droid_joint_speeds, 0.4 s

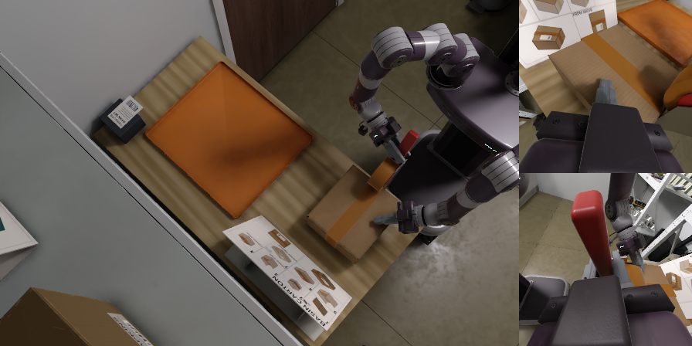R joints 25 40 11 126 -109 -71 -25, 355 -108 1078, 12 93 -35, 89 5 45, 27. L joints -13 38 45 84 -39 -49 9, 531 -30 962, 59 -62 -52, -73 -69 0, 0. Torso joints 805. Base. Camera 983 32 2649, -17 -26 -95, -71 70 -7

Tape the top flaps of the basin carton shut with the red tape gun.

[0.06, -0.12, 0.03, 0.15, -0.05, 0.02, -0.02, 1.00, 0.00, -0.01, 0.00, 0.01, 0.00, 0.00, 0.00, 1.00, 0.000, 0.000, 0.000, 0.000]
